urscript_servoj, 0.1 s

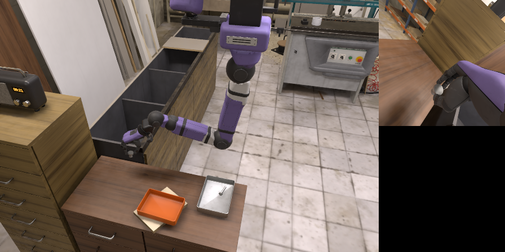R joints -7 2 114 -16 -71 8, 486 115 100, 13 2 -99, 95 27 13, 22, tips 15 26 122, 24 65 123, 6 62 123, -8 29 64, -17 31 56. Torso joints 312. Base. Camera -76 1078 1072, 21 -77 -60, -97 -25 -1
servoj([-0.1233, 0.0361, 1.9859, -0.2866, -1.2342, 0.1479])
rq_move(194)
set_thumb([0.015, 0.026, 0.122])
set_index([0.024, 0.065, 0.123])
set_middle([0.006, 0.062, 0.123])
set_ring([-0.008, 0.029, 0.064])
set_little([-0.017, 0.031, 0.056])
set_torso([0.312])
set_base([0.000, 0.000, 0.0000])

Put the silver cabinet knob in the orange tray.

servoj([-0.2062, -0.0258, 2.0561, -0.3494, -1.2283, 0.2106])
rq_move(235)
set_thumb([0.016, 0.035, 0.120])
set_index([0.023, 0.060, 0.122])
set_middle([0.006, 0.059, 0.121])
set_ring([-0.009, 0.029, 0.063])
set_little([-0.017, 0.031, 0.057])
